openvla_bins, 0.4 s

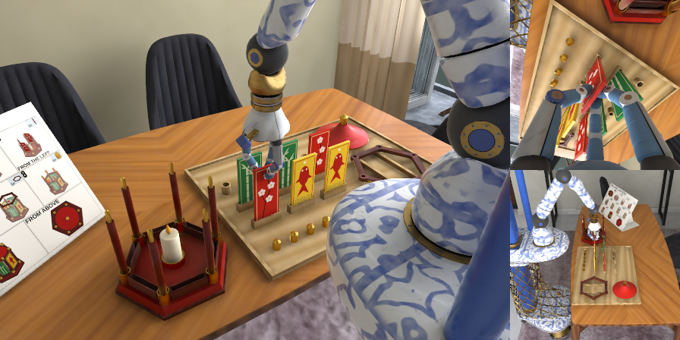R 23 0 835, 0 82 58, -52 -49 70, 2, tips 0 -12 146, 6 5 145, -6 5 146. Base. Camera 1366, -1 -82 -57

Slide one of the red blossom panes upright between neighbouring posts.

126 89 100 128 128 128 64 128 138 119 117 122 114 140 122 113 128 128 128
